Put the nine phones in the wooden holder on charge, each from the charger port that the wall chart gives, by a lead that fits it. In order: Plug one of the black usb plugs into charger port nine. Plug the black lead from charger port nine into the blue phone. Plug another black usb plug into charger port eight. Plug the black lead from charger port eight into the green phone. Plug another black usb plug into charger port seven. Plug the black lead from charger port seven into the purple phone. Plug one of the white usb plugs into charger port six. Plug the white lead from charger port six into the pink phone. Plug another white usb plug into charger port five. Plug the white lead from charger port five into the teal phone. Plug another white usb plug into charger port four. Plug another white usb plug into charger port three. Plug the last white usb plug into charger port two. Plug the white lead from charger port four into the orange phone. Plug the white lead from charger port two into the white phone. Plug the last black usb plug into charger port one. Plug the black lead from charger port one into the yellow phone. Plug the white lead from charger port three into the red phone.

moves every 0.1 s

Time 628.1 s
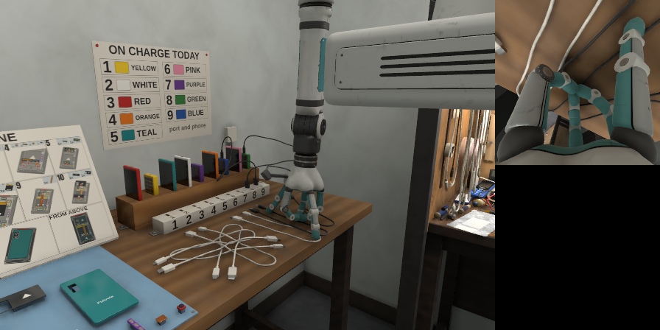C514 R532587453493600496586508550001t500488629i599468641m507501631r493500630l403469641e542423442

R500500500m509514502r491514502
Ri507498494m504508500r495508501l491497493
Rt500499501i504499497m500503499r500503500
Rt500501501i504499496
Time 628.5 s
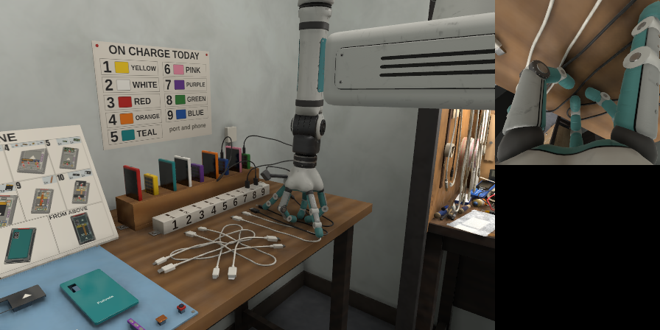C514 R532587453493600496586508550025t500479632i609464633m514514633r486514633l387463629e542423442

Rm498500500r502501500
hold
Rt500501500r501500500
Rm499500500r501500500
Rt500501500
Rr501500500
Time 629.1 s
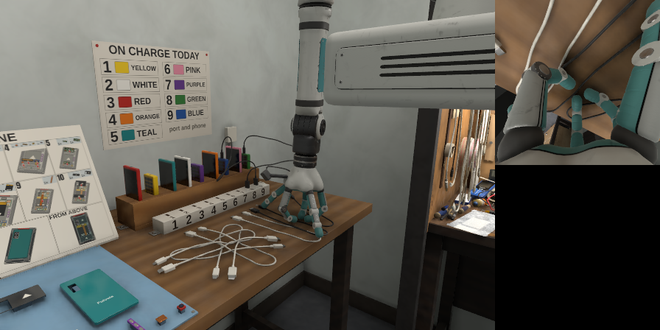C514 R532587453493600496586508550021t500482633i613463629m512514633r489515633l388464630e542423442

Rt500501500m499500500r502500500
hold
Rm499500500r501500500
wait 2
R500494500500501500500
R500489501500502501500
R499487502499502501500
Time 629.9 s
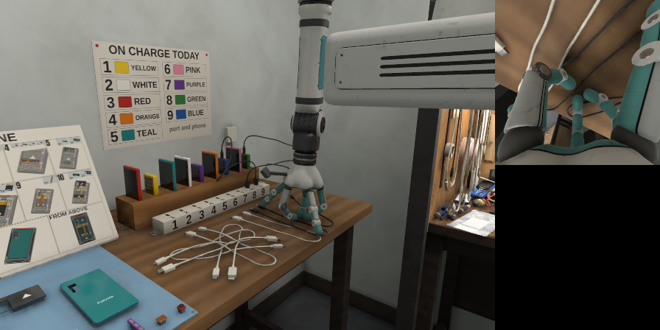C514 R531585454493600496587508549020t500482633i613463629m511514633r489515633l388464630e542421441

R499487503499502500500
R498486504500502499500
R497486504500502499500
R496487505
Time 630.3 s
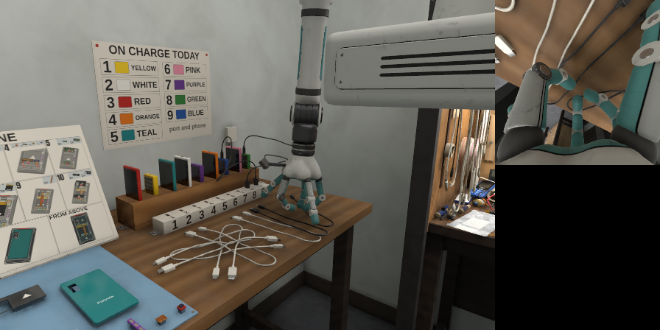C514 R530579456493600495588508547020t500482633i613463629m511514633r489515633l388464630e543417439

R496488506500501499500
R495490508501501499500
R494491509501501499500
R493492509501501498500
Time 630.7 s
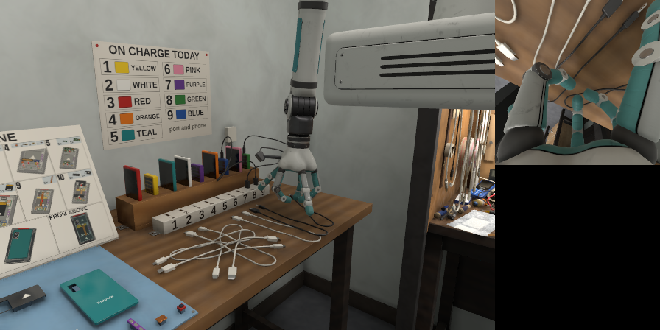C514 R528575459495600496589507545020t500482633i613463629m511514633r489515633l388464630e543414437

R493493509502501498500
R493494510502501498500
R493494511502500497500
R492493512
